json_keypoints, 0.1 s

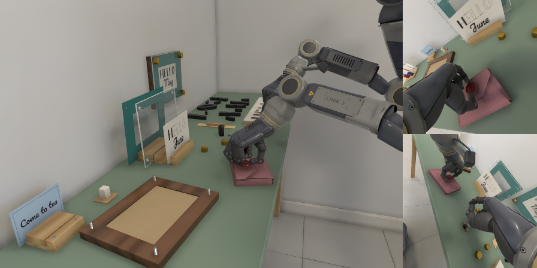R 374 -118 918, 6 6 -100, 70 71 9, 0, tips 33 78 95, 29 110 122, 6 40 64, -10 38 58, -22 38 55. L 419 115 846, 3 1 -100, -94 -35 -3, 14, tips 17 -26 107, 18 -66 108, 6 -44 66, -10 -42 59, -22 -41 53. Base. Camera 257 795 1201, 36 -86 -35, -93 -37 -4
{"right": {"points": [366.3, -125.8, 1037.3, 366.6, -125.2, 916.9, 380.6, -111.0, 918.7], "thumb": [33.0, 77.8, 94.6], "index": [28.9, 109.6, 121.6], "middle": [5.9, 40.4, 64.1], "ring": [-10.0, 37.9, 58.5], "little": [-22.2, 37.6, 54.5]}, "left": {"points": [415.3, 113.2, 965.6, 402.6, 108.7, 845.1, 434.8, 120.6, 846.1], "thumb": [16.7, -25.6, 106.7], "index": [17.6, -66.2, 107.8], "middle": [6.4, -43.7, 66.5], "ring": [-9.7, -42.1, 58.9], "little": [-21.6, -40.9, 53.2]}, "base": [0.0, 0.0, 0.000]}

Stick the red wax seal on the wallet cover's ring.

{"right": {"points": [366.5, -125.9, 1037.2, 366.8, -125.3, 916.8, 380.9, -111.1, 918.5], "thumb": [33.1, 77.8, 94.6], "middle": [5.9, 40.4, 64.0], "ring": [-10.1, 37.2, 58.7], "little": [-22.0, 37.6, 54.4]}, "left": {"points": [415.8, 115.1, 960.1, 404.2, 110.9, 839.6, 434.2, 122.1, 840.6], "thumb": [16.2, -26.5, 106.1], "index": [18.2, -62.5, 106.1], "middle": [6.4, -43.6, 66.6], "ring": [-9.8, -42.1, 59.1], "little": [-21.2, -40.9, 53.2]}}
